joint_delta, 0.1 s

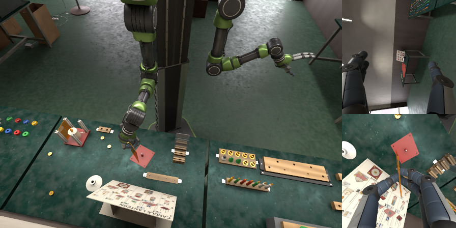R joints 29 -15 119 -26 -76 -133, 350 -418 265, 2 4 -100, -25 97 3, 0, tips 0 -7 145, 12 8 146, -12 7 146. L joints 60 -5 132 -1 -85 0, 339 664 512, 49 86 -14, -8 -12 -99, 126, tips 0 75 145, 12 -74 147, -12 -74 147. Torso joints 833. Base. Camera 818 -401 1176, -53 24 -81, 38 92 3

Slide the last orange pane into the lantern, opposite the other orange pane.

R648540488514484458500t500520489i500485493m500484493 L500500500500500501500 B500500500
